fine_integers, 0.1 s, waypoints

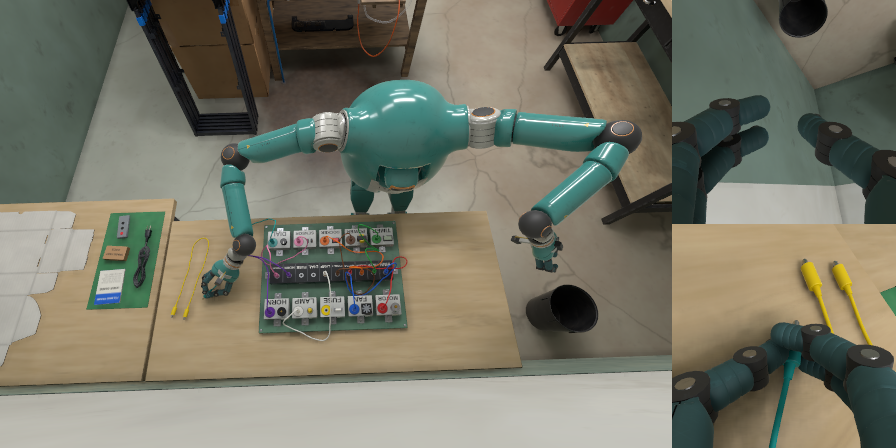R 482 -666 850, 53 -62 -58, -43 -79 44, 0, tips 0 -5 142, 12 0 143, -12 16 146. L 448 421 1018, 19 61 -77, -87 46 15, 18, tips 0 18 145, 12 -17 146, -12 -18 147. Base. Camera 690 -234 1951, -38 1 -93, 3 100 -1
48216,-66556,84978,23344,-3431,9130,0,0,-548,14167,1152,5,14326,-1152,1585,14632,44831,42061,101844,-12617,22257,6348,1830,0,1790,14496,1152,-1721,14647,-1152,-1780,14676,0,0,0

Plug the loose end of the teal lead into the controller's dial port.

48215,-66556,87178,23451,-3414,9139,0,0,-248,14168,1151,-95,14326,-1152,585,14332,44815,42125,101787,-12519,22284,6303,1854,0,1816,14504,1151,-1728,14683,-1152,-1817,14693,3,2,5
